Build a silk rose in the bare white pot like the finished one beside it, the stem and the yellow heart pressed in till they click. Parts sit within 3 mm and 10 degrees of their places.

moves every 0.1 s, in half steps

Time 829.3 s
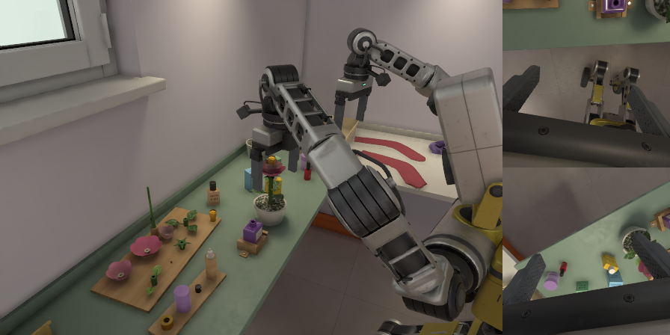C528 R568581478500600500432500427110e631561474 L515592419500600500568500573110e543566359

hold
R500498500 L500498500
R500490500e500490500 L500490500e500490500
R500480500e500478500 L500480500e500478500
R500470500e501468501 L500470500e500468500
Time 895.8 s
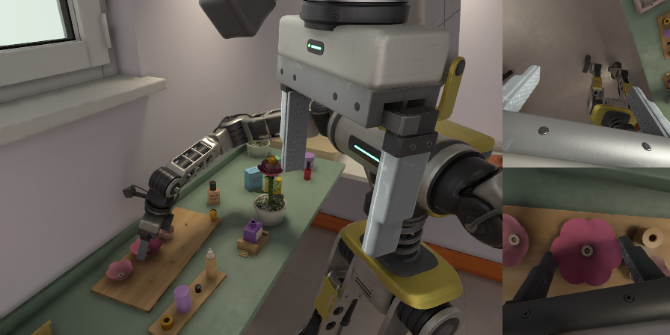C528 R429654432466594501505500600078e488592491 L518535310500600500462500593110e584509310

hold
hold
R500500500500500500497
hold
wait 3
R500482500
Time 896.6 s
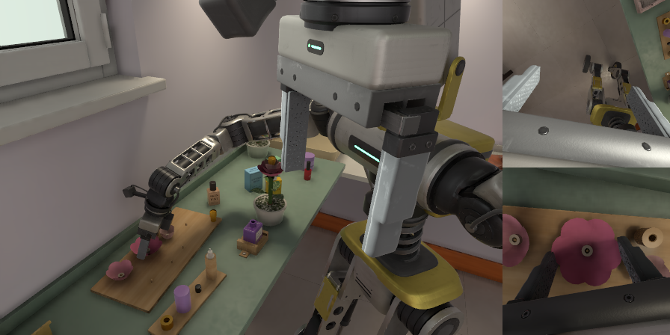C528 R430653432466594502505500600075e488592491 L518535310500600500462500593110e584509310

R501464501
R503454508500502500500
R510454522500504500500
R522462547500508500500
R535470572500514500500
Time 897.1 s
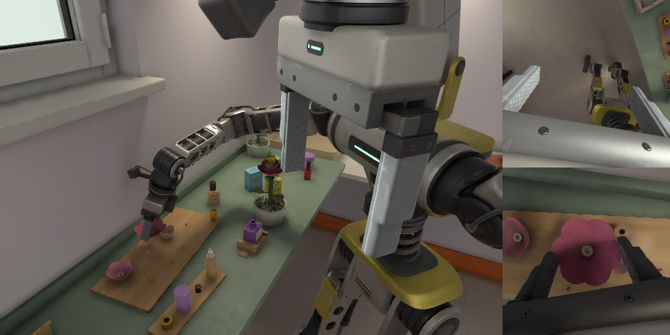C528 R433642439466594503509500600075e489588497 L518535310500600500462500593110e584509310

R543474587500518500500
R546476592500518500500
R546476595501518499500
R546476595501518499500
R546476595500518500500
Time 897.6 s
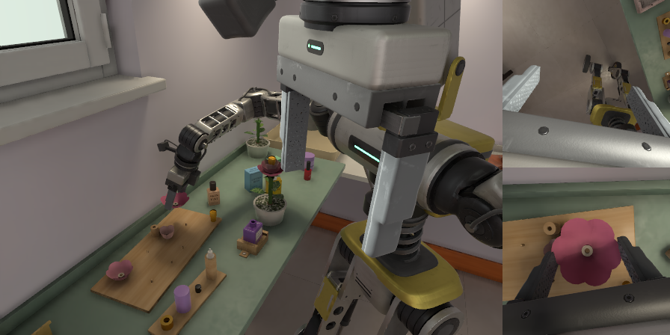C528 R445635465467594509526500596075e504578516 L518535310500600500462500593110e584509310

R547476594500518500500
R547476594500518500500
R547476594501518499500
R546476595501518499500
R546478595500518500500
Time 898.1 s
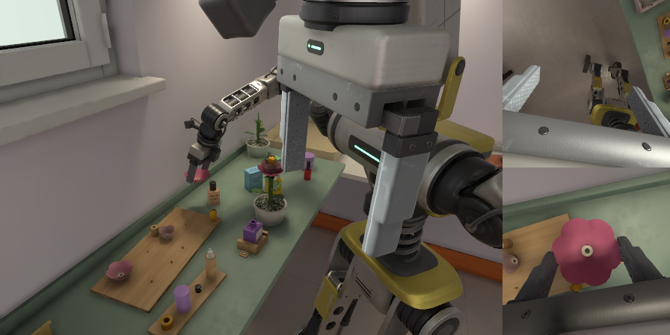C528 R458628491468594515542500591075e525562529 L518535310500600500462500593110e584509310

R547476594500518500500e589446518
R547476594499518499500e587456511
R546476595499518499500e581460503
R546476595501518499500e579462499
R549476595501518499500
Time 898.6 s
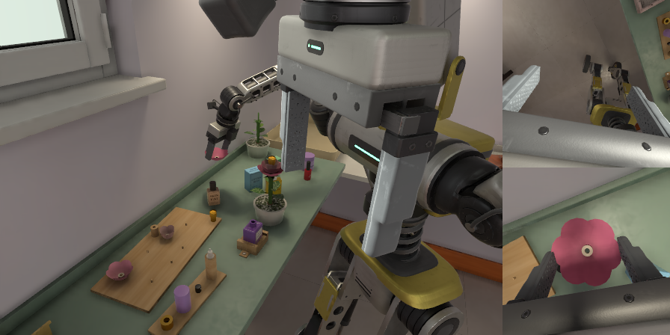C528 R471622517472594519557500582075e548549532 L518535310500600500462500593110e584509310

R547476594500518500500
R546476595500518500500
R547476594500518500500
R547476594501518501500
R549476595503518500500e543494488
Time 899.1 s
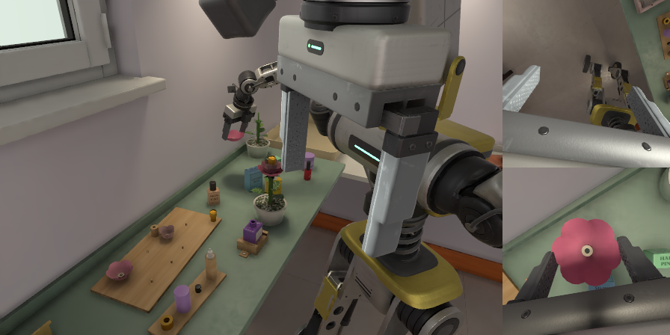C528 R484615543475594524570501571075e565543528 L518535310500600500462500593110e584509310

R548474597501518499500e538502491
R547476594500518500500
R547476594500518500500
R547476594500518500500
R547476594500518500500
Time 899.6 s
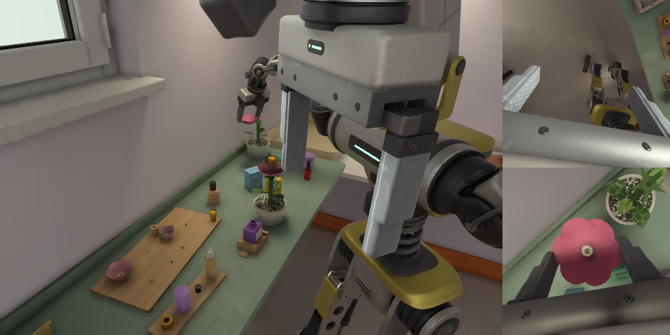C528 R497609569479594527581501558075e573543526 L518535310500600500462500593110e584509310

R547476594501518499500
R546476590501518499500
R541480580500516500500e493516507
R529484561501512501500
R519490539503508500500
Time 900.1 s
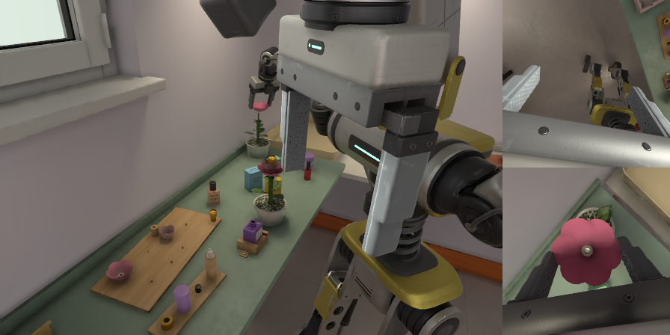C528 R507603590483594530589501546075e572546527 L518535310500600500462500593110e584509310

R510494519
hold
R500500500500500500500
hold
R499500501
R492504515
R486508528
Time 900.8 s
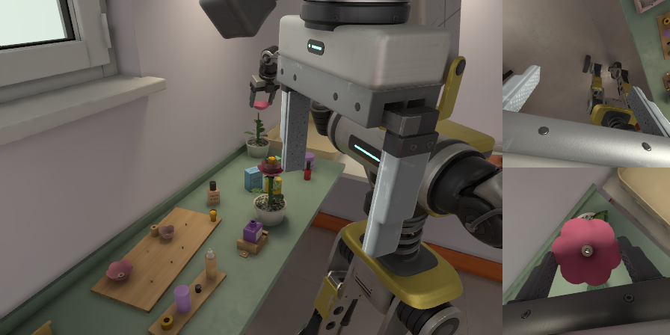C528 R507603593484594531589500545075e570546528 L518535310500600500462500593110e584509310

R487514523
R495518512
R500516503500500500500
R500516500
R497520500
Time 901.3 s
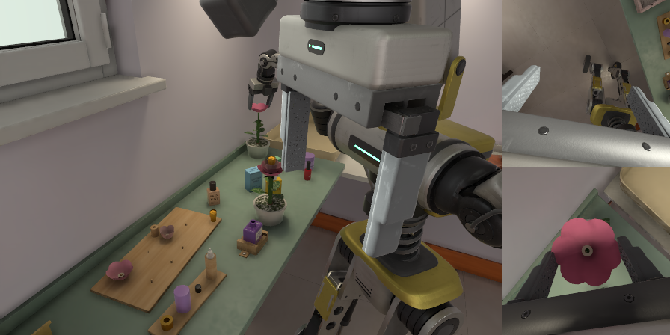C528 R505607596484594530589500545075e566549530 L518535310500600500462500593110e584509310

R497526500
R500528500
R500528500
R501524499
R500518500
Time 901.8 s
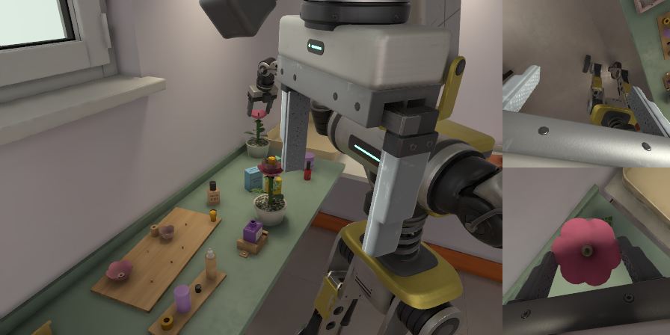C528 R505615596484594530589500546075e566551530 L518535310500600500462500593110e584509310

hold
R500502500
hold
hold
R500500500500500500516
hold
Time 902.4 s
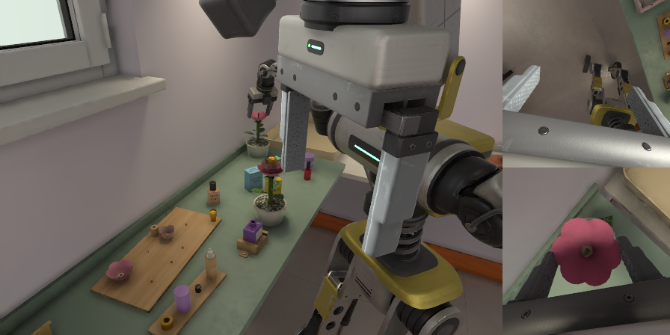C528 R505616596484594530589500546077e566551530 L518535310500600500462500593110e584509310

hold
hold
R500496500
R500480500
R497466495
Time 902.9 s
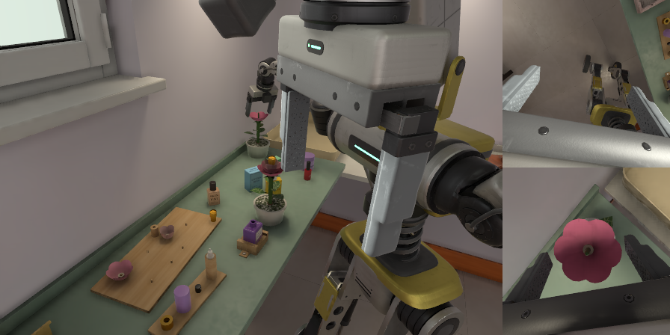C528 R505613596484594531589500546091e566550530 L518535310500600500462500593110e584509310

R490470475499496499500
R478482453499490499500e514488494
R465498428499486499500e518490492
R458512409499484499500
R454518399499484499500
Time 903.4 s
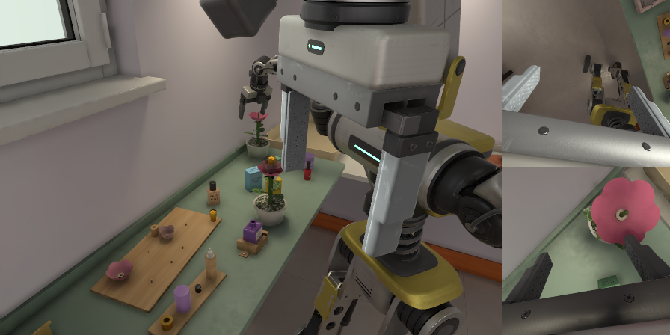C528 R497611578482594528583500555091e569546528 L518535310500600500462500592110e584509310

R452518398499484499500
R454518399499482499500
R452518398497482497500e483498504
R452518398497482497500e475502507
R451518399499482499500e469500507
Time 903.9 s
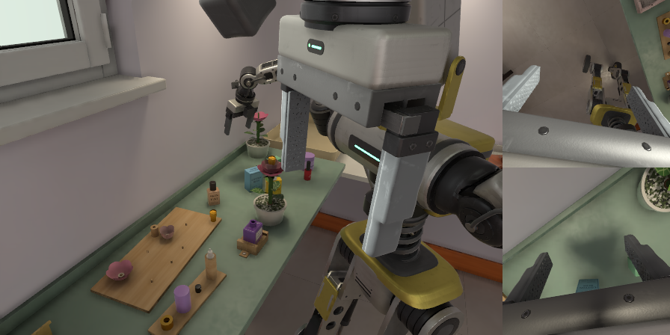C528 R484616550480595524573499568091e565544529 L518535310500600500462500593110e584509310

R454518399499482499500e461502508
R454518399499482499500e455512511
R454518399497482497500
R452518401497484497500
R454518399499484499500
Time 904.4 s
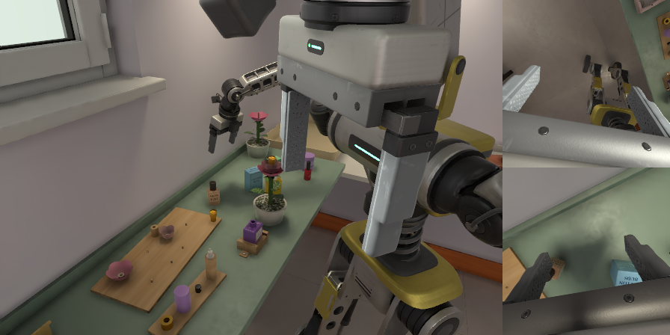C528 R472621522478596519561498579091e552547531 L518535310500600500462500593110e584509310

R454516399499482499500
R454516399499482499500
R454518399499482499500
R452518398499482499500
R452518398499482499500
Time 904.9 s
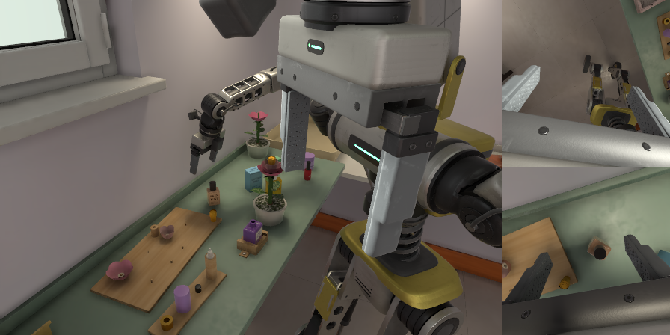C528 R459625494477596514547498588091e530558530 L518535310500600500462500593110e584509310

R454518399500482497500
R454518399499482499500
R454516399499484499500
R454516399499484499500
R454518399499482499500
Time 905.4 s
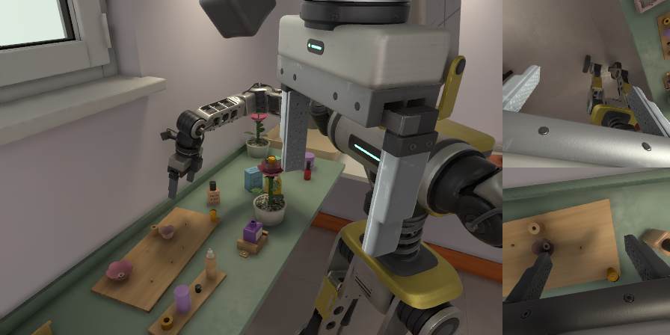C528 R447630466477597510532498595091e507576519 L518535310500600500462500593110e584509310

R454518399499482499500e427542429
R454518399499482499500
R452516398499482499500
R455516398499482499500
R455516398499482499500
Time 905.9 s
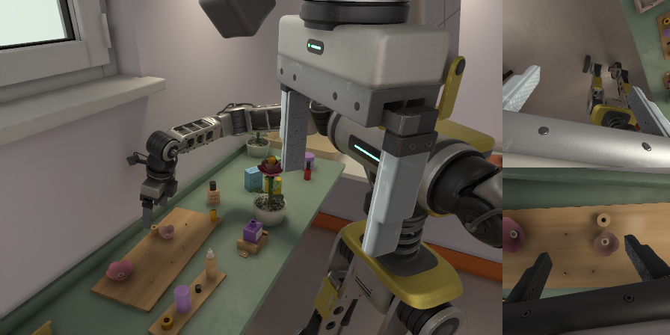C528 R434635438478597505515499599091e489586497 L518535310500600500462500593110e584509310

R454516399499482499500
R455518400497482500500
R457518405497484500500
R458514412499484499500
R469510432499488499500
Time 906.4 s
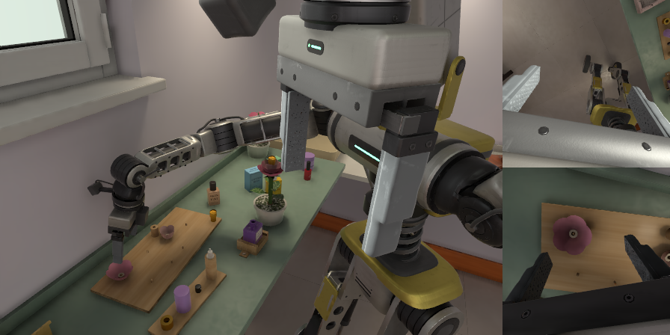C528 R423639412480598501500499600091e480588470 L518535310500600500462500593110e584509310

R479506457499492501500
R489504482
R497502495
hold
R500500500
R499502501499500499480
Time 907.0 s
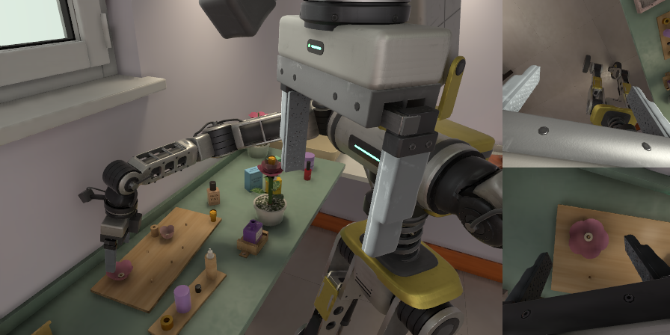C528 R421640408479598500498500600091e479588464 L518535310500600500462500593110e584509310

R496514502
R494526500
R494534500
R494536500
R497534500
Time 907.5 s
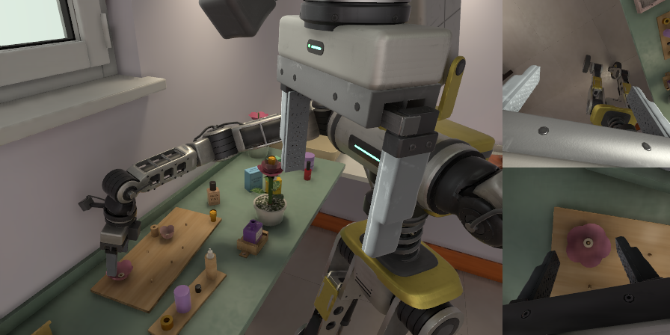C528 R420647408479598499498500600071e480590462 L518535310500600500462500593110e584509310

R500530500
R500524500
R499518501
R500510500
hold
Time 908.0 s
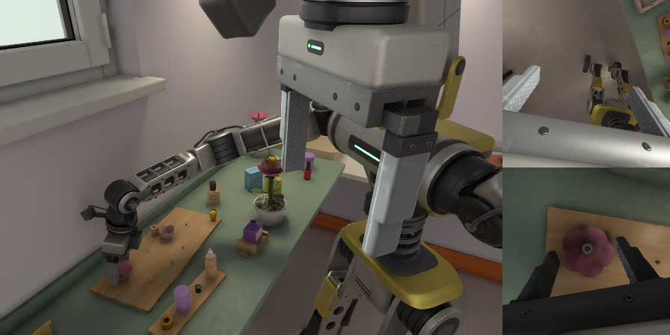C528 R420653408479598499497500600071e480593461 L518535310500600500462500593110e584509310

hold
hold
R499500501500500500497
hold
hold
R500498500500502500497
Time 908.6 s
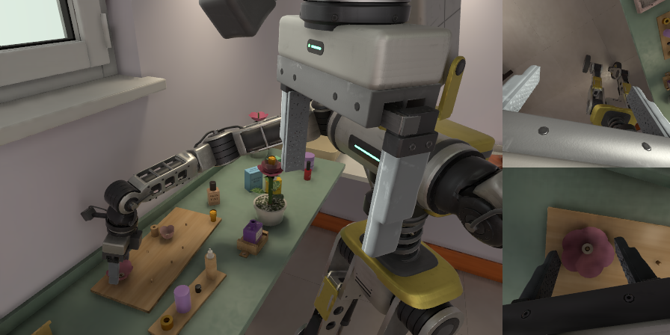C528 R420653408479598499497500600068e480593461 L518535310500600500462500593110e584509310

hold
R500500500500500500497
hold
R500500500500500500497
hold
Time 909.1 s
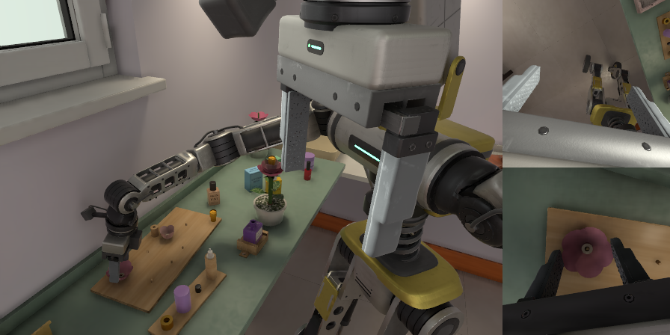C528 R420653408479598499498500600059e480593461 L518535310500600500462500593110e584509310

R500500500500500500497
hold
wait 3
R500482500
R501462501
R508452510
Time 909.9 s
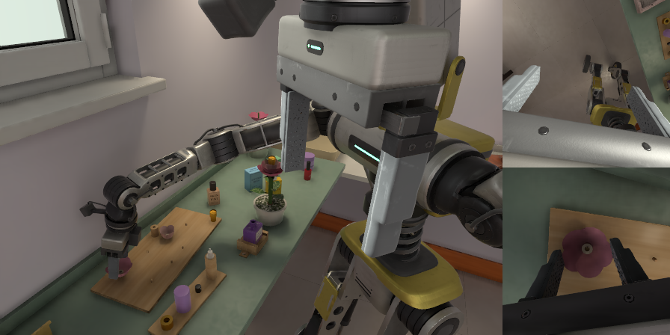C528 R420648408479598499498500600058e480591462 L518535310500600500462500593110e584509310

R515454522500504500500
R532462545500510500500
R549472568500514500500
R560478583500516500500
R561478587501518499500
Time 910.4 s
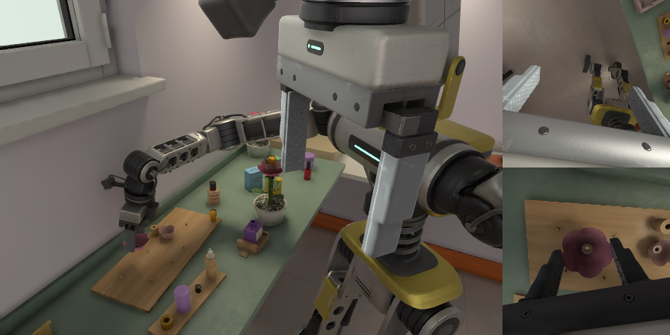C528 R430639423478598501507501600058e483589481 L518535310500600500462500593110e584509310

R563478589500518497500
R564478590500518497500
R563478592501518499500
R561478590500518500500
R560480592500518500500
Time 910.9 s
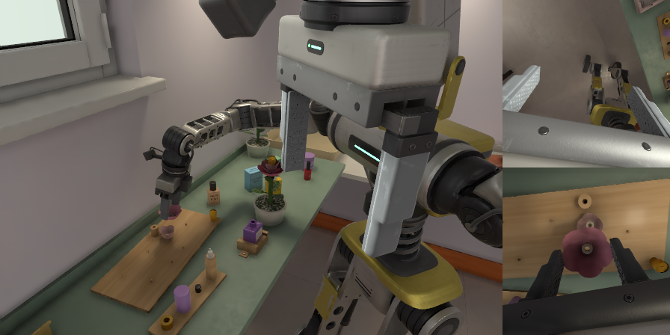C528 R446632447479598505524501597058e495584506 L518535310500600500462500593110e584509310

R557480595500520497500
R555480595500520497500
R555480595501520499500
R553478596500522500500
R553478596499522499500
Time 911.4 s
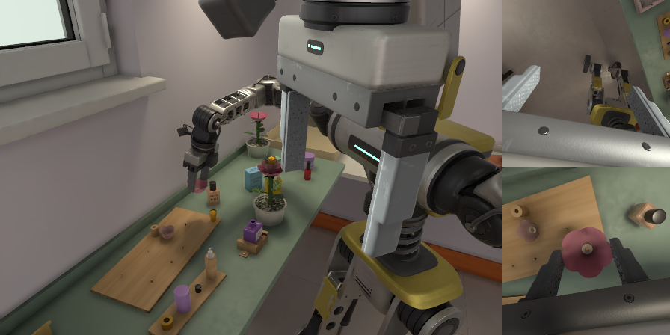C528 R461627473480598509542501591058e516568526 L518535310500600500462500593110e584509310

R550478596499522499500
R550480596501522499500e599432524
R549478598501520499500e600442515
R546478598500520500500e595450505
R545478600500522500500
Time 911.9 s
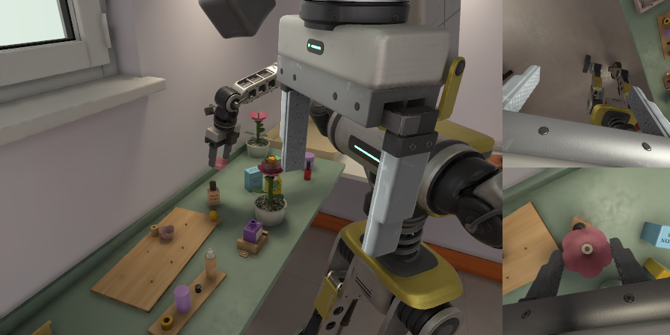C528 R475621500483598512559501581058e543550531 L518535310500600500462500593110e584509310

R544480601500522500500
R541478601501520499500
R539478603501520499500
R541478601500522500500
R541478601500522500500e552492487
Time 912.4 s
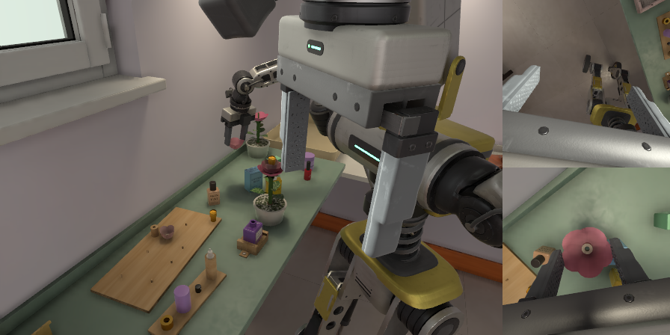C528 R486615528486598515574501567058e563542528 L518535310500600500462500593110e584509310

R538478601500520500500e538500491
R535480604501520499500e527502494
R535480604501520499500
R531480603501518501500
R530480605501516501500
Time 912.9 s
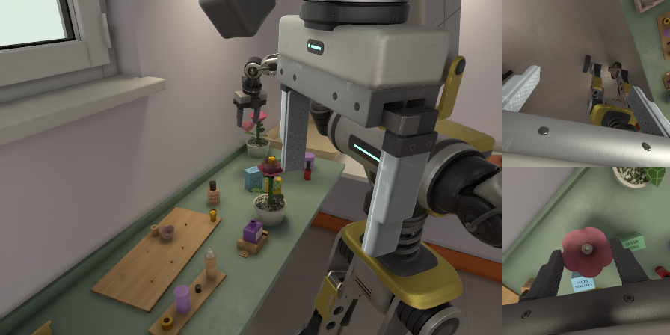C528 R495609556489598517585501552058e570542527 L518535310500600500462500593110e584509310

R530480605501514499500
R528480603501516499500e484516509
R527482605500516500500
R525482601500514500500
R525482592503514500500
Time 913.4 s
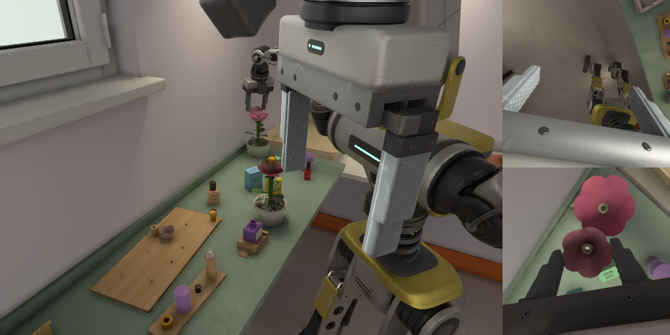C528 R503604585491598518592501539058e564546530 L518535310500600500462500593110e584509310

R518486570503512500500
R511492545
R505496521501504499500
R502498507
hold
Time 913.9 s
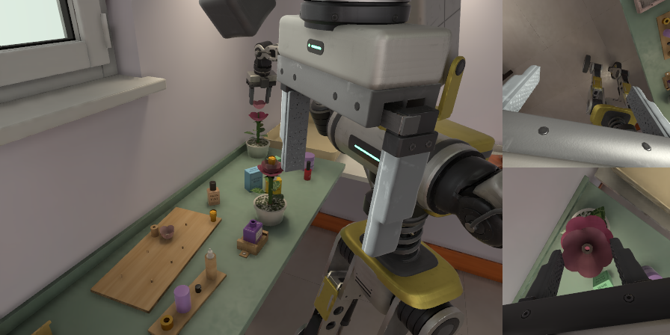C528 R506602595493598519594500534058e557548531 L518535310500600500462500593110e584509310

R500500500501500501500
R500500500
hold
R500502500
R496510502
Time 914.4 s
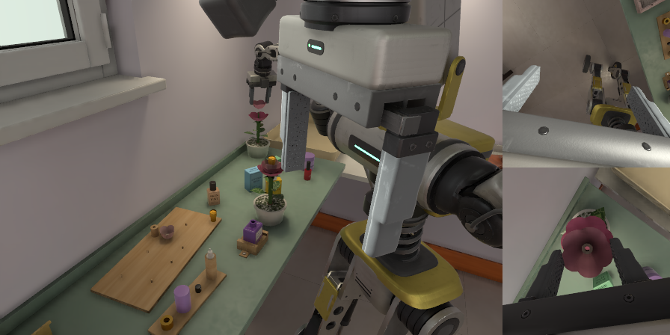C528 R506602596492598520594501533058e558548531 L518535310500600500462500593110e584509310

R495518503
R497518503
R500516500
R500516500
R500518500
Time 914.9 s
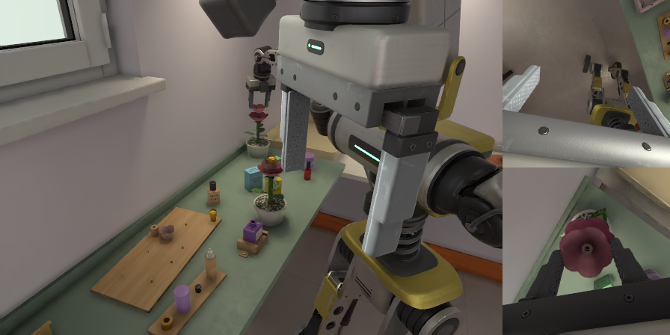C528 R505607596492598520594501533058e557549531 L518535310500600500462500593110e584509310

R500522500
R500526500
R499522499
R499516499
R500508500
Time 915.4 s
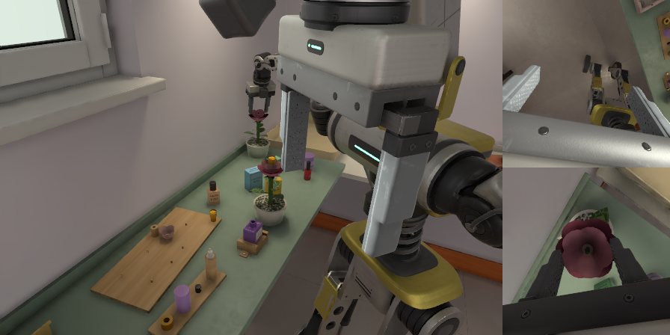C528 R505613596492598520594501533058e557551532 L518535310500600500462500593110e584509310

hold
hold
hold
R500500500500500500513
hold
hold
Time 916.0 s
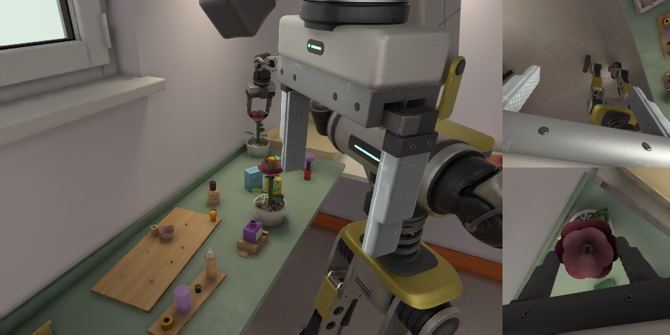C528 R505613596492598520594501534071e557551532 L518535310500600500462500593110e584509310

hold
R500490500
R499472499
R495466488500498500500
R485476465e515484495
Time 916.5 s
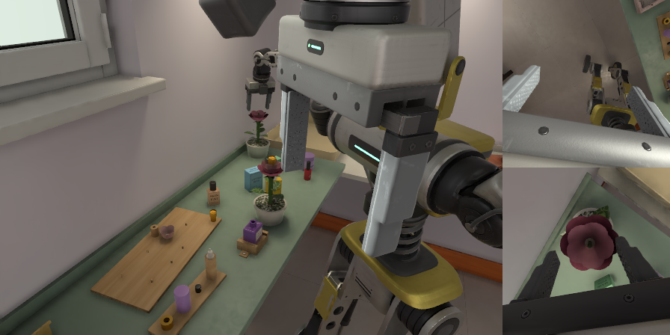C528 R504608594492598520594501534071e558549531 L518535310500600500462500593110e584509310

R474494442500498500500e525486493
R465510420500498500500e526484492
R460520407501496501500e521484492
R457522402501496501500e512484492
R457522402501496501500e501486496
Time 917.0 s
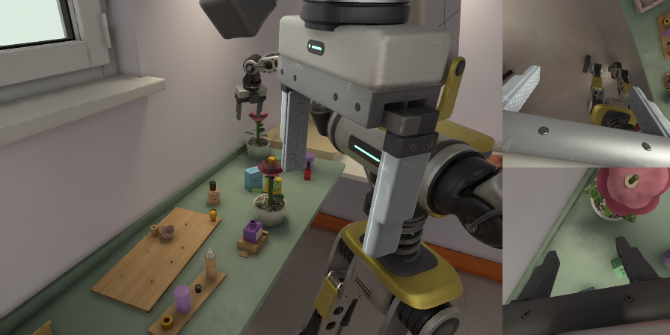C528 R494611570491597521593501537071e563545529 L518535310500600500462500592110e584509310

R457524402500496500500e493490499
R455524400500496500500e483494501
R455524400501496501500e476496503
R457522402501496501500e469500504
R457522402501496501500e462506506
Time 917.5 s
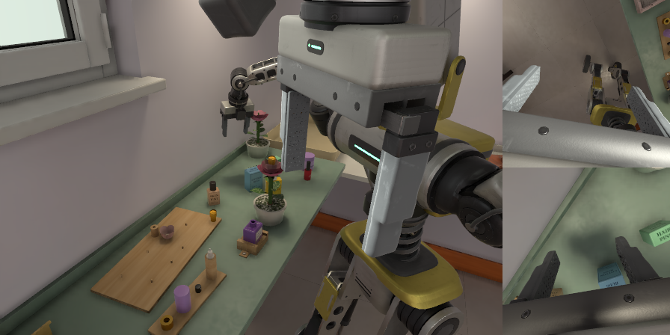C528 R482617543490597522591500541071e558543529 L518535310500600500462500593110e584509310

R457524402500496500500
R457524402500496500500
R457524402501496501500
R457522402501496501500
R455522403501496501500
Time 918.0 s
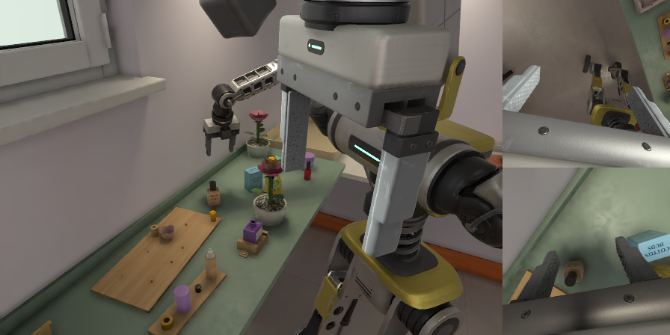C528 R471623516488596523590500544071e543548531 L518535310500600500462500593110e584509310

R455524403501496501500
R457524402501496501500
R455522400501496501500
R457522402501496501500
R457524402501496499500
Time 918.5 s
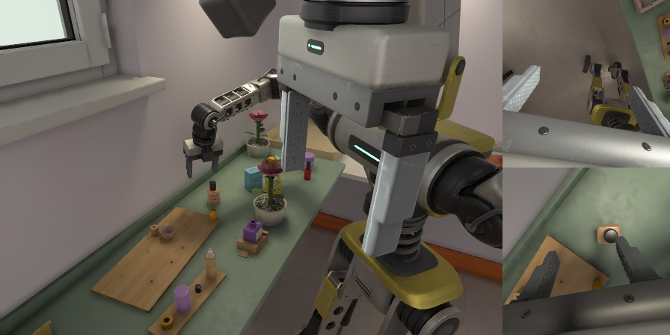C528 R459630489486596525588500547071e520565527 L518535310500600500462500593110e584509310

R457524402503496500500
R455522400501496501500e419566441
R457522402501496501500
R457522402501496501500
R458524403501496501500
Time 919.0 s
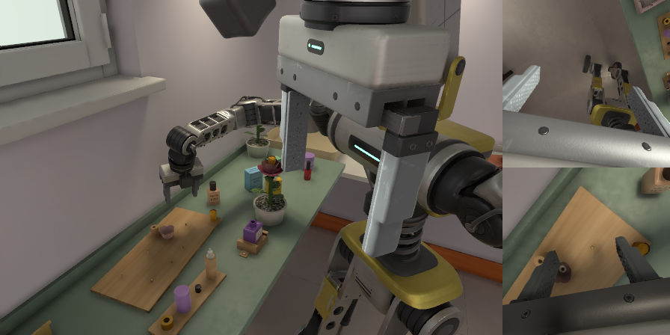C528 R447636462485595526587500550071e498584510 L518535310500600500462500593110e584509310

R458522409501496501500
R466518424501496501500
R476512446
R487506470499498501500
hold
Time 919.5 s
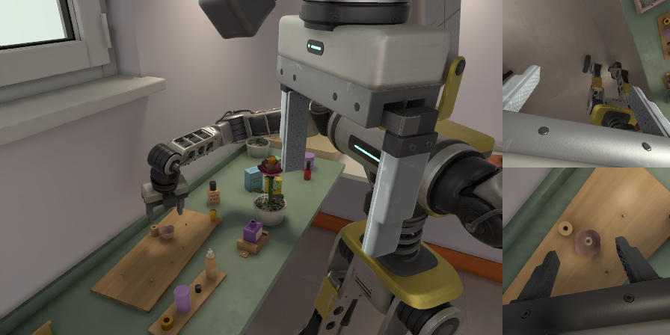C528 R441639447484595526585500552071e488590493 L518535310500600500462500593110e584509310

hold
hold
R500500500
R499502501500500500480
R497514503
R497528506
